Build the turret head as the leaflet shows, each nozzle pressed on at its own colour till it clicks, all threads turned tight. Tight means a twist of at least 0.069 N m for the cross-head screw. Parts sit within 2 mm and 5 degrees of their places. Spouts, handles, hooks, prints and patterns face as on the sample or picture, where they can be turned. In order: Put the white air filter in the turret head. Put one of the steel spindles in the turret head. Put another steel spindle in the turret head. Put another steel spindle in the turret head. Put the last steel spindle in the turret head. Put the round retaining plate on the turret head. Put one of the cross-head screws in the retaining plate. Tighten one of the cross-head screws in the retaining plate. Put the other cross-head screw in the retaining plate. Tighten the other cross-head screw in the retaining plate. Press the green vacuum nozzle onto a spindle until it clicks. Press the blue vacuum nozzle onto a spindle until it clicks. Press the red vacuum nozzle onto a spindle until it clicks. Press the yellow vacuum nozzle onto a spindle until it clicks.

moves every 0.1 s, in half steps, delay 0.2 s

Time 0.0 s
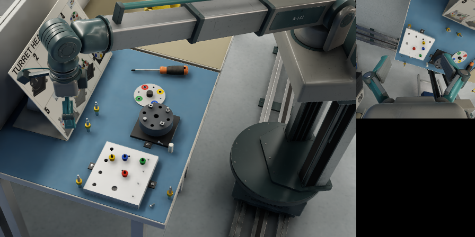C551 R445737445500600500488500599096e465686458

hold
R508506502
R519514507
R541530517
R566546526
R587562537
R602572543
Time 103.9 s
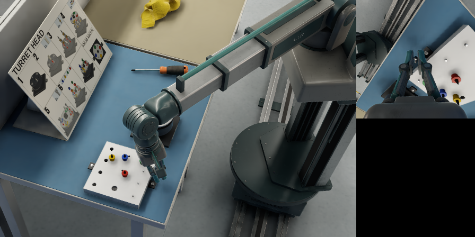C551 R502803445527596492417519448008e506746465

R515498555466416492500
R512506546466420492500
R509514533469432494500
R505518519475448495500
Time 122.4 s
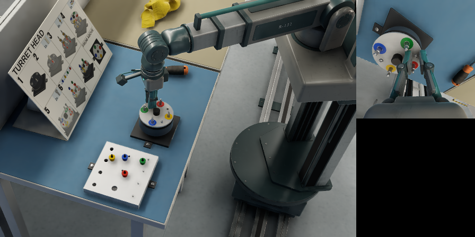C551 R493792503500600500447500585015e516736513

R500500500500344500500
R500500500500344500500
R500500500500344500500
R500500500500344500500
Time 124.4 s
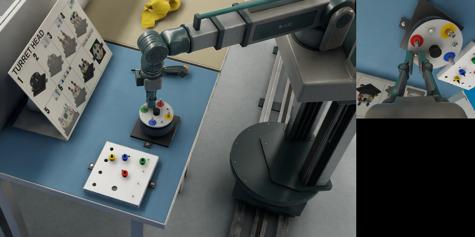C551 R493792503500600500522500402008e516736513

hold
R500500500500500500497
hold
hold
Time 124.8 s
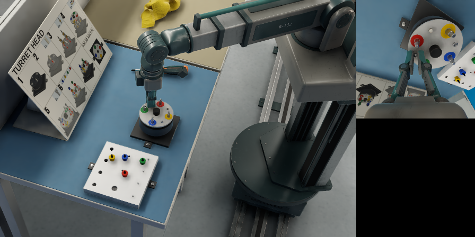C551 R493792503500600500522500402007e516736513

R500500500500546500500
R500500500500592500500
R500500500500630500500
R501500498500646500500
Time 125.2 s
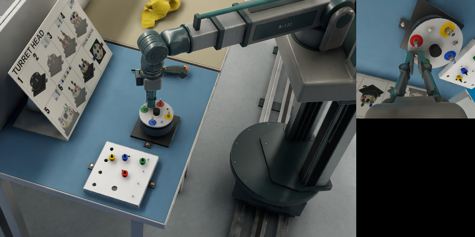C551 R493792503500600500504500400007e516736513

R501500498500652500500
R501500498500656500500
R501500498500656500500
R501500498500656500500
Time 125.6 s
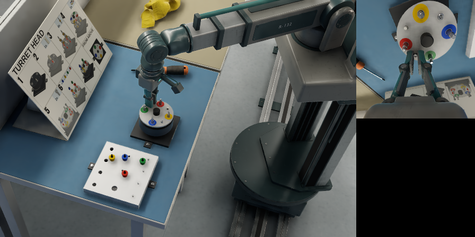C551 R493792503500600500432500427007e516736513

R499500497500656500500
R499500497500656500500
R499500497500656500500
R499500497500656500500
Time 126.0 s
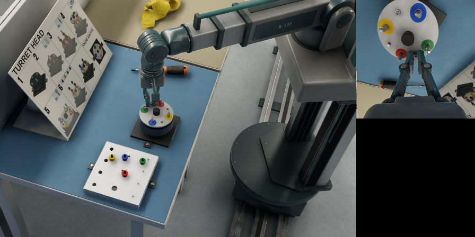C551 R493792503500600500400500501007e516736514

R499500497500656500500
R499500497500656500500
R499500497500656500500
R498500499500656500500
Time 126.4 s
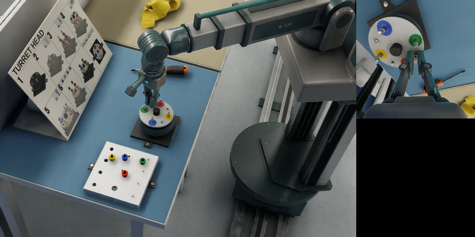C551 R493792503500600500434500575007e516736514

R498500499500656500500
R498500499500656500500
R498500499500656500500
R498500499500656500500
